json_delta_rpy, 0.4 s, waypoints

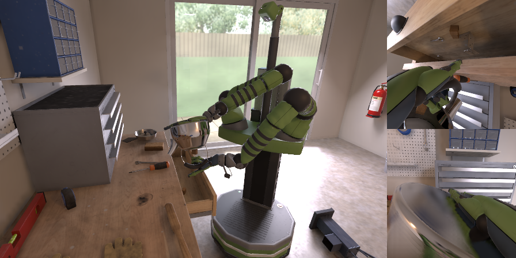R 557 -227 143, 61 1 -79, 42 -85 31, 32, tips 64 121 85, 27 162 112, 4 174 119. L 618 -188 87, 63 -65 42, 29 70 66, 0, tips 80 -109 90, 22 -37 67, 5 -40 62. Camera 1409 325 584, -80 -49 -35, -53 85 1

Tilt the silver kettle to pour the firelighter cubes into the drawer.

{"right": {"position": {"x": 4.5, "y": 1.7, "z": -6.3}, "rotation": {"roll": -1.5, "pitch": -3.0, "yaw": -1.5}, "thumb": {"thumb_x": 1.0, "thumb_y": 0.0, "thumb_z": 0.0}, "index": {"index_x": 0.2, "index_y": -0.5, "index_z": 0.2}, "middle": {"middle_x": 0.1, "middle_y": -0.6, "middle_z": -0.2}}, "left": {"position": {"x": -1.6, "y": -8.1, "z": 12.4}, "rotation": {"roll": 1.8, "pitch": 0.4, "yaw": 1.2}, "thumb": {"thumb_x": -6.5, "thumb_y": -2.7, "thumb_z": 1.3}, "index": {"index_x": 0.1, "index_y": -1.4, "index_z": -4.4}, "middle": {"middle_x": -0.1, "middle_y": -2.0, "middle_z": -5.0}}}
